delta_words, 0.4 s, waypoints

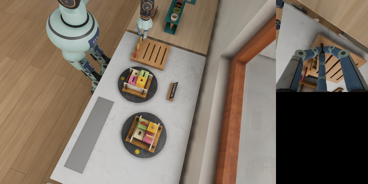R 92 848 792, 0 100 1, 94 0 -33, 7, tips 0 -10 146, 11 6 147, -11 6 146. Base. Camera 1734, 6 91 41, 100 -7 0

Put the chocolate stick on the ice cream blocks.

R up 7 close 7t500508496i490494493m511494493 B500500500
